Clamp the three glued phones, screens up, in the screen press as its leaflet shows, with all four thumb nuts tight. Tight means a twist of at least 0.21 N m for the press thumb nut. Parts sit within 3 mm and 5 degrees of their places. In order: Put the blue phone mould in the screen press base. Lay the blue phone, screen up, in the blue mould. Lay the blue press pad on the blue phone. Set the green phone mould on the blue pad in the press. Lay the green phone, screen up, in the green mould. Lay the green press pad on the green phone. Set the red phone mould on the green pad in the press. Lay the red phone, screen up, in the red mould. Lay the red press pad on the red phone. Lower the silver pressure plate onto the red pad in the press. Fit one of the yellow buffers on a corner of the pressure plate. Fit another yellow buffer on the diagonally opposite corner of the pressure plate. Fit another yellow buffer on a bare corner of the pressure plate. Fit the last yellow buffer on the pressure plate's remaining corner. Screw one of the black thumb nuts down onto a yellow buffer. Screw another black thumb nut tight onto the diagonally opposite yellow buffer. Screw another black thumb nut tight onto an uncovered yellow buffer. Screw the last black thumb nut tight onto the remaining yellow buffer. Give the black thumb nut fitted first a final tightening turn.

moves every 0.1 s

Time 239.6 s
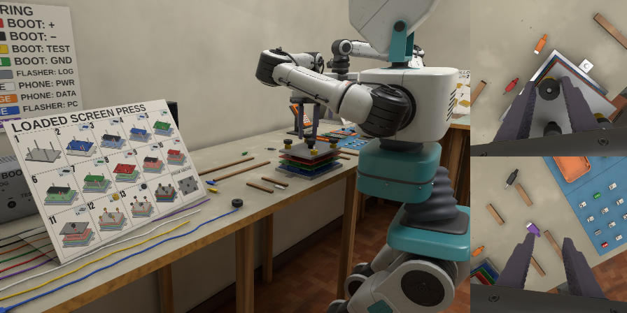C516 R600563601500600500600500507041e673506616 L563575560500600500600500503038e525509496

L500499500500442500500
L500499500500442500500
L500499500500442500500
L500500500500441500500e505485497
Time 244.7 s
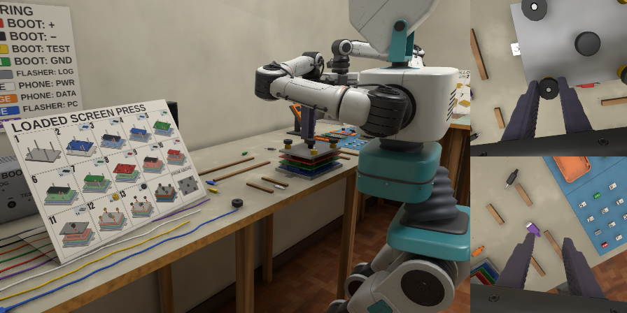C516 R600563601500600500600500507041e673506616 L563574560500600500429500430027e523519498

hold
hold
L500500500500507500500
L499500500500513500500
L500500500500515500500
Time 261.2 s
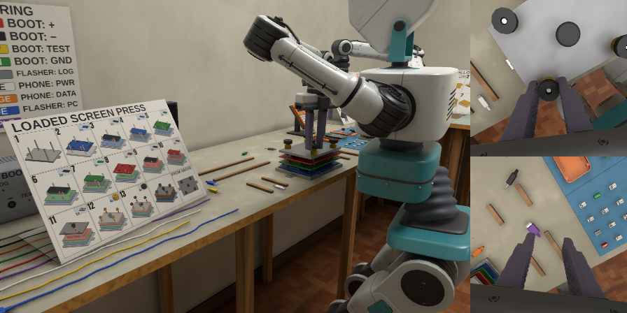C516 R600563601500600500600500507041e673506616 L561574522499600500596501528029e517492463

L500500497499561499500e490519502
L500500498499561499500
L500500500500559500500
L500500500500559500500
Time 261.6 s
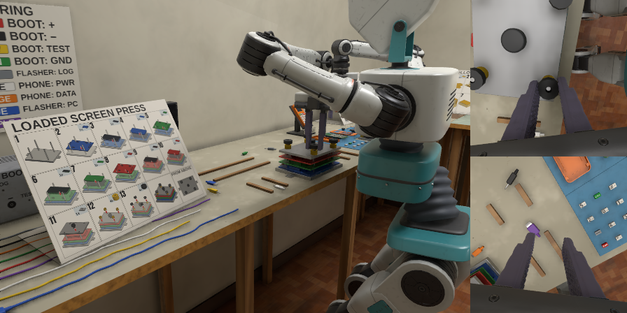C516 R600563601500600500600500507041e673506616 L561574521500600500581500442027e513500464

L500500500500559500500e494516504
L500500499500559500500
L500500499500559500500
L500500499499559500500e496514505
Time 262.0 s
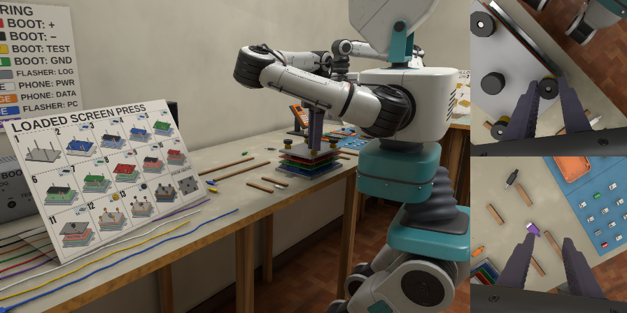C516 R600563601500600500600500507041e673506616 L561574521500600500516500401027e510508466

L500500499499559500500
L500500499499559500500
L500500499499559500500
L500500499499559500500e498511504
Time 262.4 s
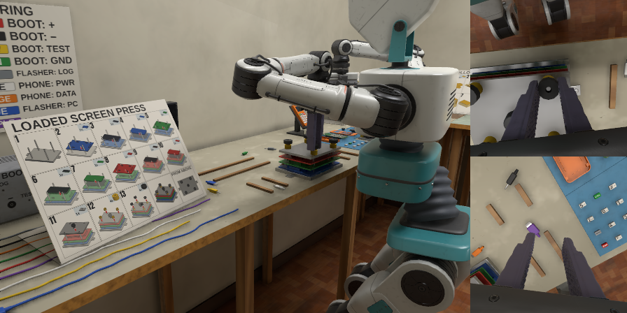C516 R600563601500600500600500507041e673506616 L561574521500600500425500434027e509514468

L500500498499559500500
L500500498499559500500
L499500498499559500514
L499500498499559500511e499512504
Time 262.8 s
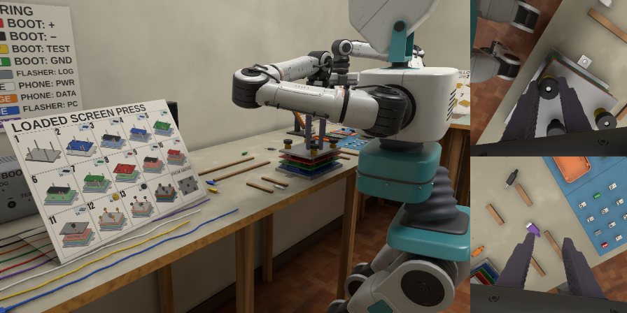C516 R600563601500600500600500507041e673506616 L561574521500600500402500518027e508520470

L499500498500555500500
L499500498500534500500
hold
L499500498499501501500
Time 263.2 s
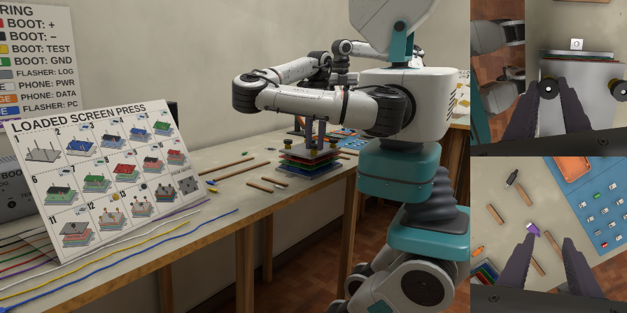C516 R600563601500600500600500507041e673506616 L561574521500600500417500556033e508524471

hold
hold
hold
L500500501500475500500
L500500501500450500500
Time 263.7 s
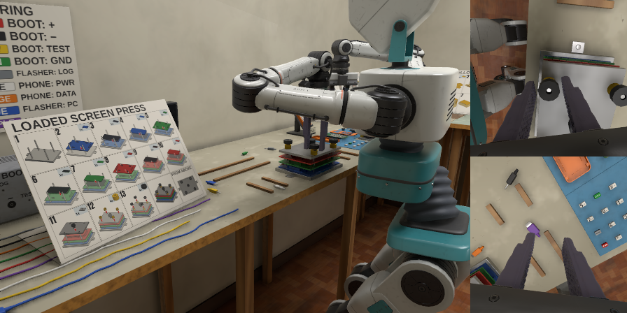C516 R600563601500600500600500507041e673506616 L561574521500600500414500552038e508523471

L500500501500442500500e501484495
L500500501500442500500
L500500500500441500500
L500500500500441500500
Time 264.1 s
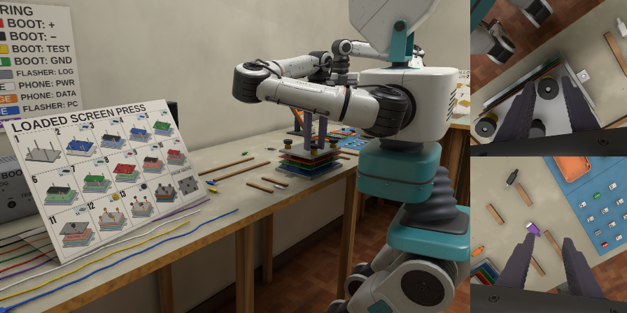C516 R600563601500600500600500507041e673506616 L561574521499600500410499457038e509516469

L500499500500441500500e502486495
L500499500501441500500
L500500500501441500500
L500500500500441500500e504483495
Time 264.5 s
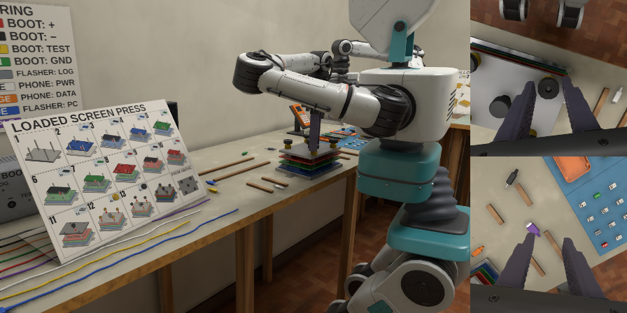C516 R600563601500600500600500507041e673506616 L561574521499600500478500402038e510511467

L500500500500441500500
L501500500500441500500
L500500500500441500500
L499500500501442500500e506483494
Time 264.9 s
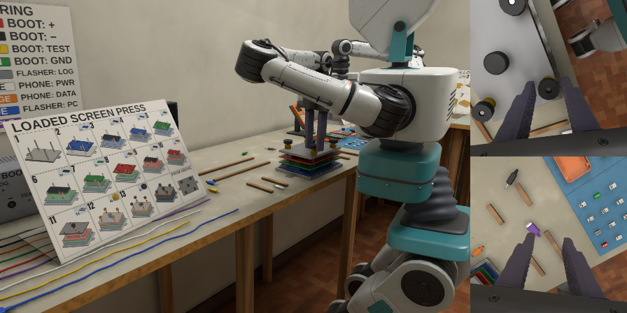C516 R600563601500600500600500507041e673506616 L561574521500600499563499422038e512504465

L501500500501442500500
L501500500500441500500
L500500500500441500500
L500500499500441500500e509481494
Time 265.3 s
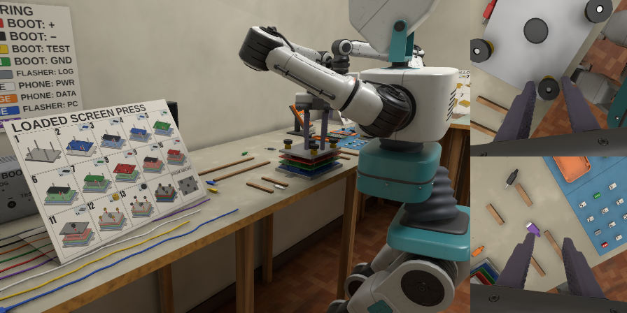C516 R600563601500600500600500507041e673506616 L561574521500600499600500500038e515496463

L500500499500441500500
L500499501500442501500
L500499501500442501500
L500500500501441500500e514480495
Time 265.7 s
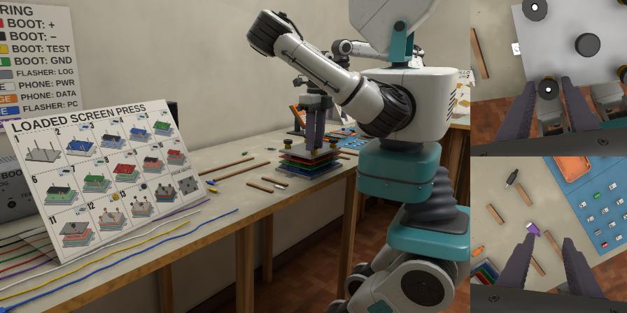C516 R600563601500600500600500507041e673506616 L561574521500600499571500570038e520488462

L500500500501441500500
L500500500500441500485
L499500500500441500500
L499500500500450500500
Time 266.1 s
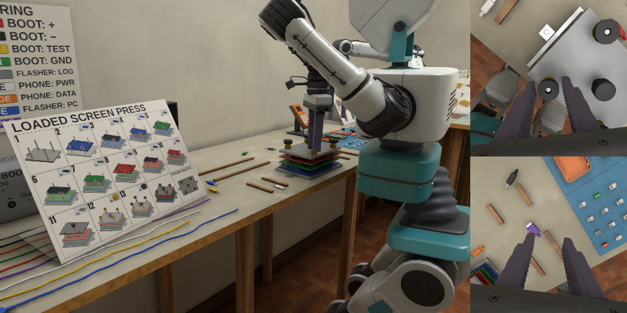C516 R600563601500600500600500507041e673506616 L561574521500600500488500599038e526479460

L500499500500491500500
L500499501500535500500e491510502
L500499501500555500500
L500499500500559500500
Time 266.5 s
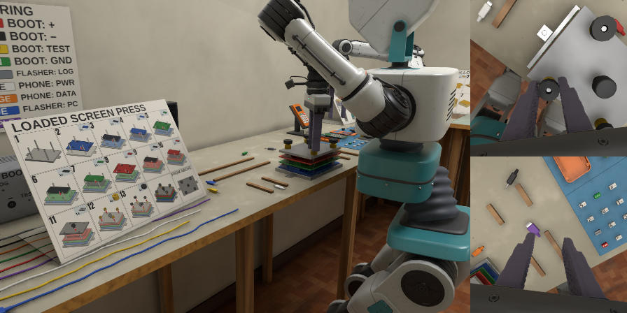C516 R600563601500600500600500507041e673506616 L561574521500600500506500600029e524482461

L500499500500559500494
L500499500500559500500
L500499499500559499500e488518502
L500499499499558499500
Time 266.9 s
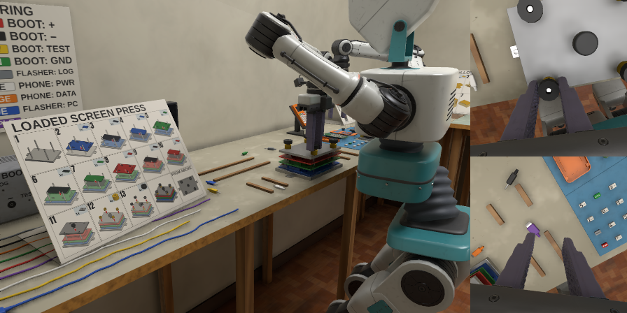C516 R600563601500600500600500507041e673506616 L561574522500600500582500557029e518491462

L500499499499558500500
L499499499500559500500
L500499499500559500500
L500500499500558500500e494515503
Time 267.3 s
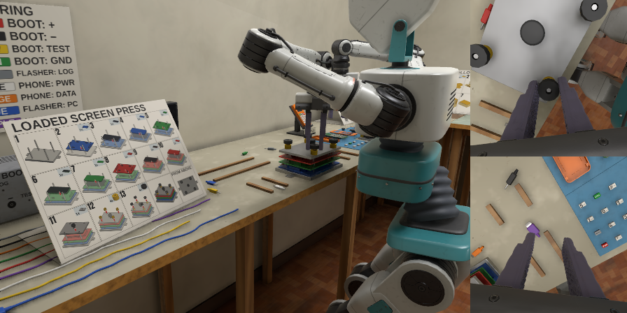C516 R600563601500600500600500507041e673506616 L561574522500600500599500483029e513499464

L499500499500558500500
L499500499499559500500
L498500499499559500500
L498500499500559500500e496513503
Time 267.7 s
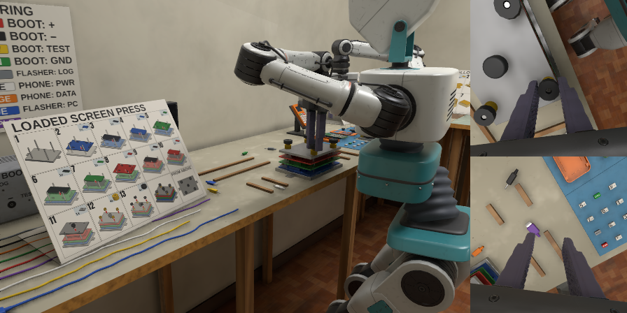C516 R600563601500600500600500507041e673506616 L561574522500600500549500413029e511507466

L498500499500558500500
L498500500500558501500
L500500500500559500500
L501499500499559500500e498512506
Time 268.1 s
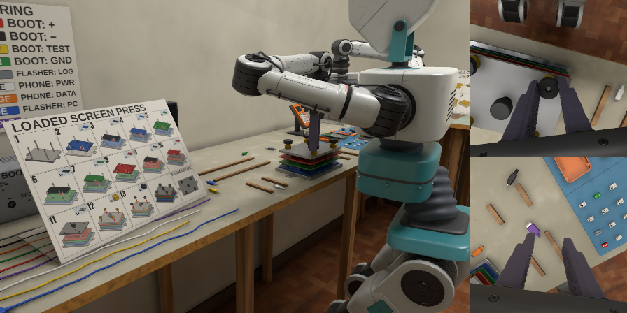C516 R600563601500600500600500507041e673506616 L561574521500600500453500412027e509513467

L501499499499559500500
L501499499500559500500
L501499499500559500500
L500500498500558500515e500511504
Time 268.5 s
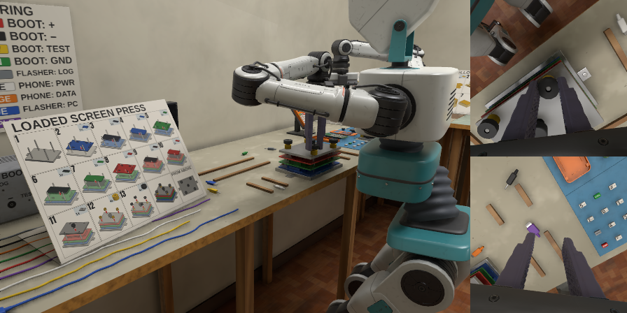C516 R600563601500600500600500507041e673506616 L561574522500600500402500482027e508519470

L500500498500558500511
L499500499499551500500
L500500500500510500500
L500500501500465501500e500489497
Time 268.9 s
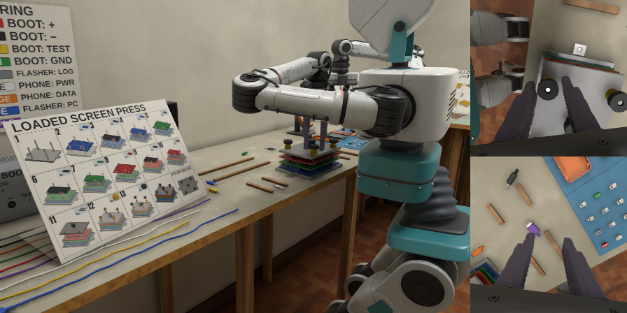C516 R600563601500600500600500507041e673506616 L561574521500600500410500543038e508523471

L500500500500444501500
L500500500500441500500
L500500500500441499500
L500500500500441500500e501485494
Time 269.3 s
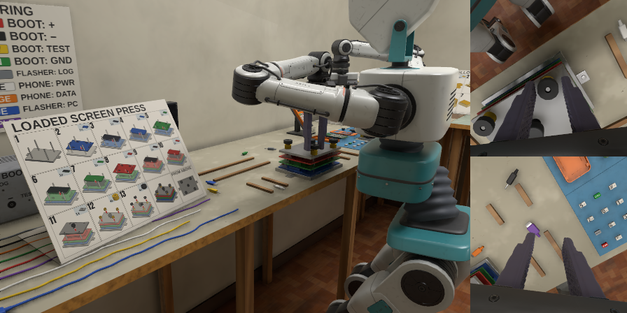C516 R600563601500600500600500507041e673506616 L561574521500600500411500454038e508517469

L500500500500441500500
L501499500500441500500
L500500500500441500500e503485495
L500500500501441500500
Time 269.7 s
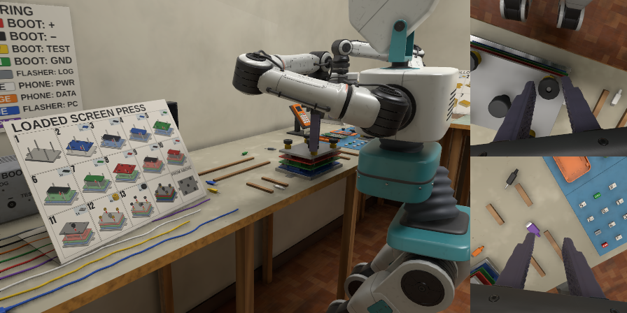C516 R600563601500600500600500507041e673506616 L561574521500600499481499402038e510510467

L500500500501441500500
L500500500500442500500e504484495
L500500500500442500500
L501500500500441500500
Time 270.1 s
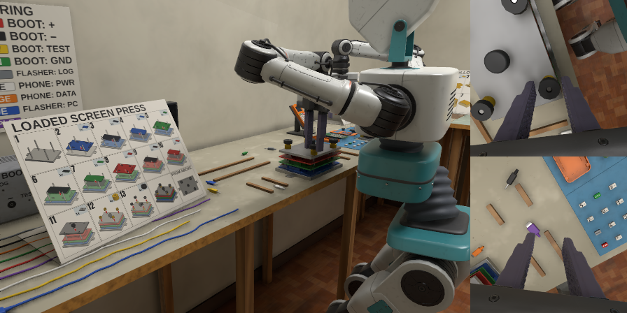C516 R600563601500600500600500507041e673506616 L561574521500600499564500423038e512504465

L500500500500441500500
L499500500500441500500e507482494
L499500500501441500500
L500500500501441500500
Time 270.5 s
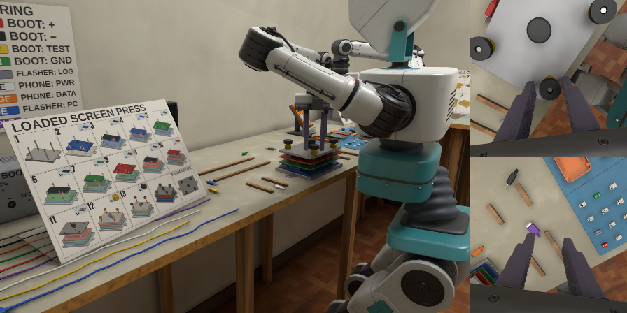C516 R600563601500600500600500507041e673506616 L561574521500600500600500503038e515497463

L500500500500442500500
L500499500499442500500e512480497
L500499500500441500500
L500500500500441501500
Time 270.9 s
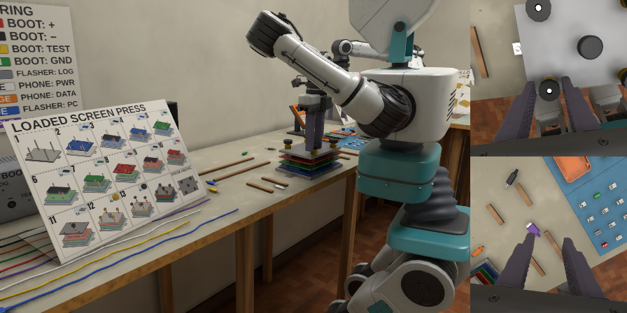C516 R600563601500600500600500507041e673506616 L561574521500600500560500580038e519489461

L500500499500441500500
L501500499500441500485
L501500499500442500500e519477498
L500500500500446501500
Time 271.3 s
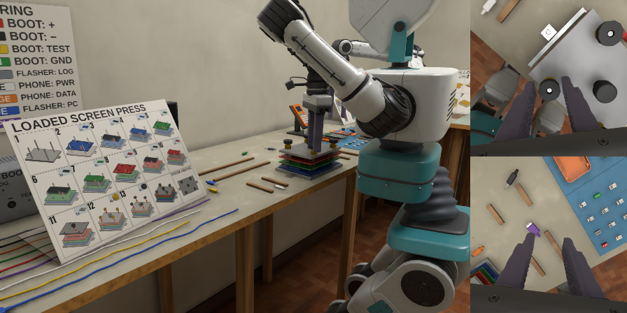C516 R600563601500600500600500507041e673506616 L561574521500600500475500597038e526480460

L500499501500466501500
L500500500500488500500
hold
L500500500500501500494
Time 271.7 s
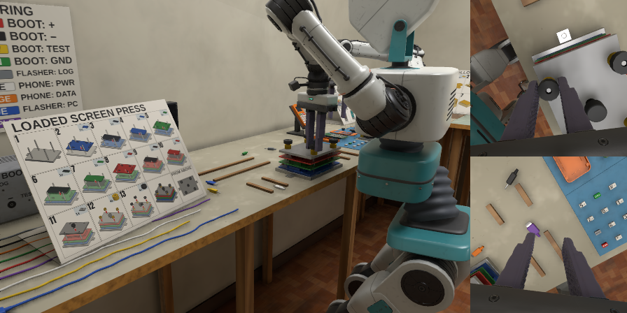C516 R600563601500600500600500507041e673505616 L561574521500600500447500585029e529476460

hold
L500500500500500500500
hold
hold
L500500500500524500500
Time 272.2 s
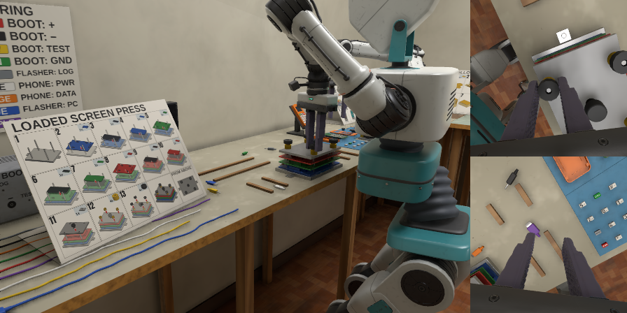C516 R600563601500600500600500507041e673506616 L561574521500600500451500587029e529476460

L500500500500548500500
L500500500500557500500
L500500500500557500500
L500499500500557499500
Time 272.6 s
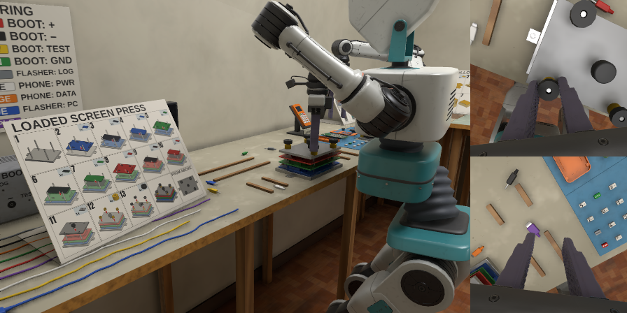C516 R600563601500600500600500507041e673506616 L561574521499600500524500597029e522485461

L500499500499557499500
L500499500500557500500e489518503
L499499500500557500500
L500499500500557500500
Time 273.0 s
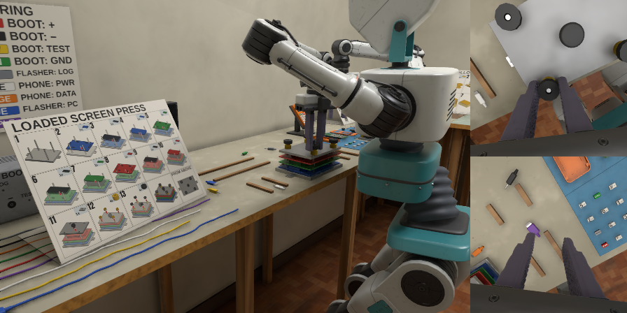C516 R600563601500600500600500507041e673506616 L561574522500600500594500534029e516493463

L500500499500557500500e492515503
L500500499500557500500
L500500499500557500500
L499500499499557500500
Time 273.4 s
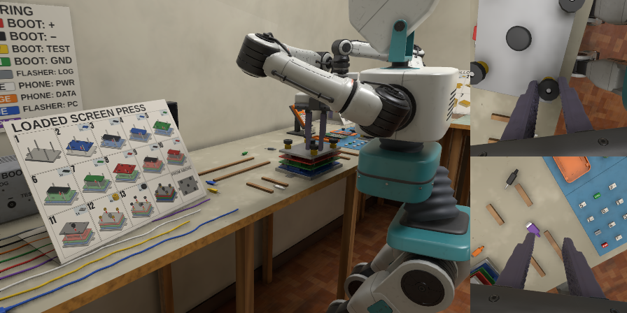C516 R600563601500600500600500507041e673506616 L561574522500600500587500450029e513501464

L499500500499557500500e495514504
L499500500500557500500
L498500500500557500500
L498500500500557500500
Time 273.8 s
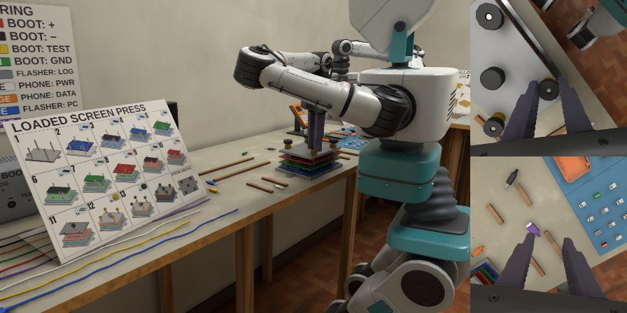C516 R600563601500600500600500507041e673506616 L562574521500600500518500402029e510508466

L498500500500557500500e497512503
L498500500500557501500
L498500500500557501500
L498500501500557500500
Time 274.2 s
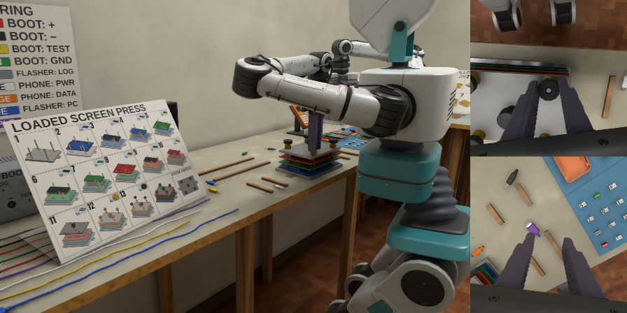C516 R600563601500600500600500507041e673506616 L562574521500600500437500423029e509514468

L498500501500557500500e499511504
L498499501500557501500
L499499502500557500515
L499499502500557500509
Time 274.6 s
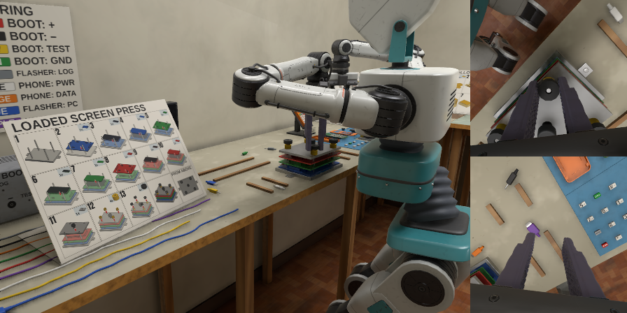C516 R600563601500600500600500507041e673506616 L561574521500600499400500498029e508520470

L499499502501549500500
L499499502501509500500e500498499
L500499501501465501500
L501500500500445501500
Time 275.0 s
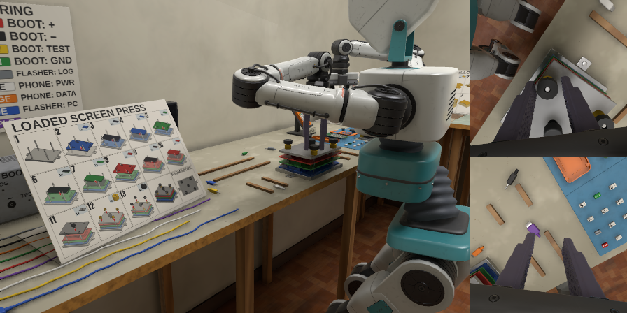C516 R600563601500600500600500507041e673505616 L561574521499600500400499502038e508520470

L501500500500441500500
L500500500500441500500e501487495
L500500500500441500500
L501500500501441500500
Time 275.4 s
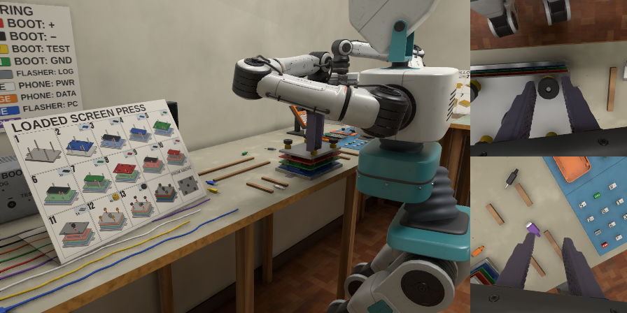C516 R600563601500600500600500507041e673506616 L561574521499600499445499417038e509515469

L501500500501441500500e503484494
L500500500500441500500
L499500500500441499500
L500500500501442500500
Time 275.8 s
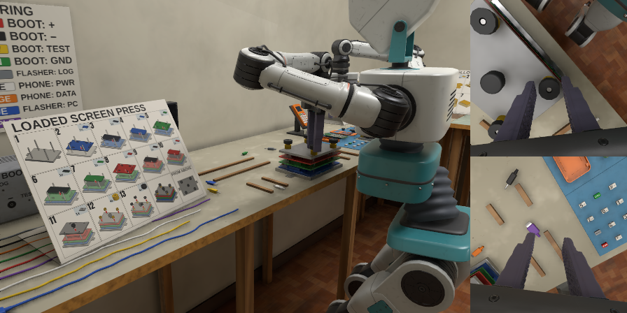C516 R600563601500600500600500507041e673506616 L561574522500600499520499402038e510508466

L500500500500442500500e505483495
L500500500500441500500
L500499500501441500500
L500500500500441500500
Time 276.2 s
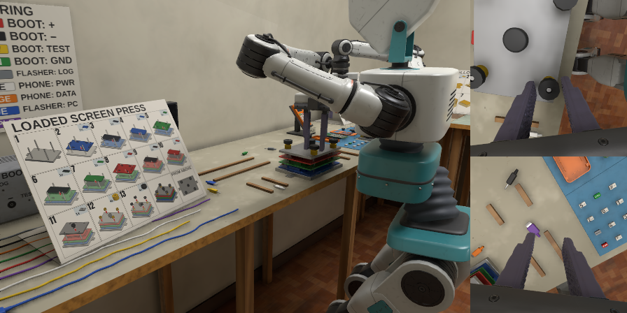C516 R600563601500600500600500507041e673506616 L561574521500600500594500465038e513501464

L499500500500441500500e507482496
L500500500500441500500
L500500500500442500500
L500500500500442500500e511482496
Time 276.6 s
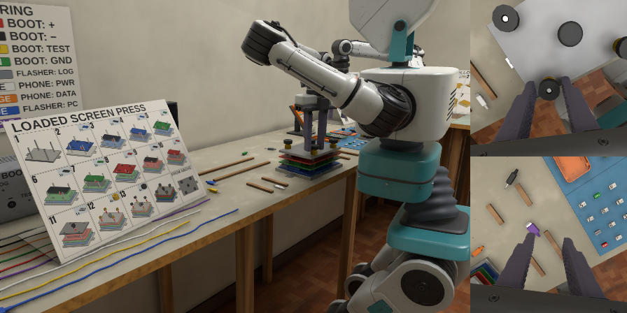C516 R600563601500600500600500507041e673505616 L561575521501600499586500551038e516494463

L500500500500441501500
L500499500500441501500
L500499500500441500500
L500500500500441500500
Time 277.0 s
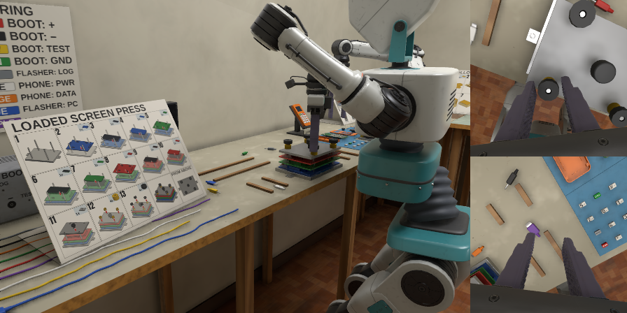C516 R600563601500600500600500507041e673506616 L561574521500600500525500597038e521486461

L500501500500442500482e518478497
L500500499500442500500
L501499499500445501500
L501500500500466500500
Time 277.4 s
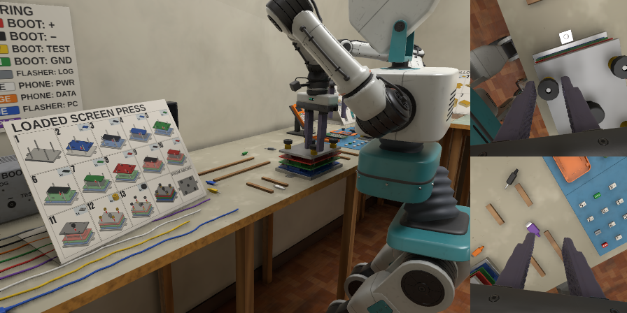C516 R600563601500600500600500507041e673506616 L561574521500600500437500577029e530476460

L500500500500489500500
hold
L500500500500500500500
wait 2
L500500500500525500500
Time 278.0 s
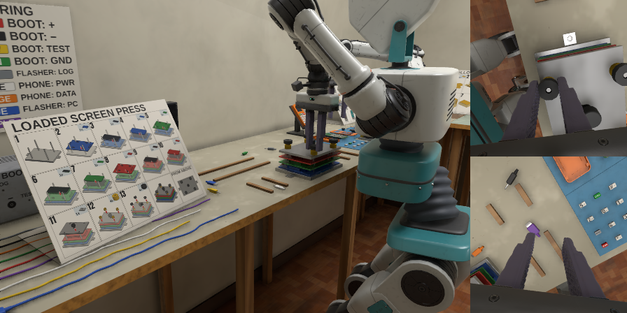C516 R600563601500600500600500507041e673506616 L561574521500600500437500578027e531475460

L500500501500550500500
L500500501500558500500
L500500500500559500500
L500500500500559500500
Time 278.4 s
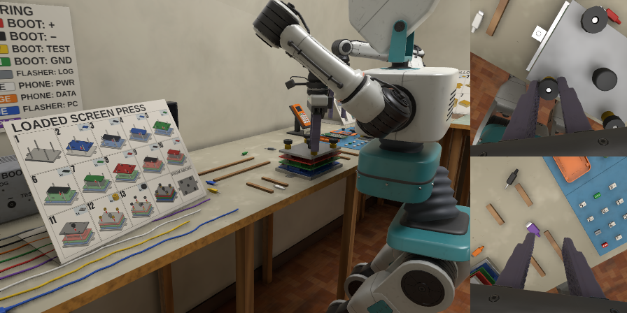C516 R600563601500600500600500507041e673506616 L561574521500600500520500598027e523484461

L500500500500559499500
L500500500500559499500e488518503
L500501500500557500500
L500501500500543500500
